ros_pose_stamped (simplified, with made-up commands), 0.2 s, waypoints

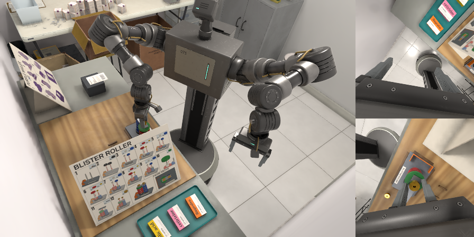R 446 -87 150, -1 4 -100, 94 33 0, 36. L 478 416 315, 0 0 -100, 0 -100 0, 110. Base. Camera 1083 397 1090, -60 -28 -75, -50 86 8
right_pose: {position: {x: 0.4458, y: -0.0867, z: 0.1498}, orientation: {x: -0.580, y: -0.815, z: -0.012, w: 0.016}}
right_gripper: {position: 0.0356}
left_pose: {position: {x: 0.4785, y: 0.4159, z: 0.3152}, orientation: {x: 1.000, y: 0.000, z: 0.000, w: 0.000}}
left_gripper: {position: 0.1100}
base: {forward: 0.0000, left: 0.0000, turn_left: 0.000}

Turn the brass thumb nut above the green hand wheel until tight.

right_pose: {position: {x: 0.4457, y: -0.0881, z: 0.1492}, orientation: {x: -0.580, y: -0.815, z: 0.000, w: 0.002}}
left_pose: {position: {x: 0.4788, y: 0.4150, z: 0.3154}, orientation: {x: 1.000, y: 0.000, z: 0.000, w: 0.000}}
